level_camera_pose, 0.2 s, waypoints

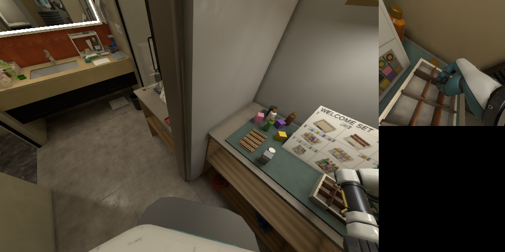R 752 650 73, 9 100 -3, 60 -7 -80, 0, tips 15 38 124, 24 52 126, 6 53 124, -10 43 55, -22 42 51. Base. Camera 717, 0 75 66, 100 0 0
R688662268509600497560493420000t500500500i500500500m500500500r500500500l500500500 B500500500

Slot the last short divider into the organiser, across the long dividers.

R688663268509600497560492420000t501512496i498494498m499495497r500499501
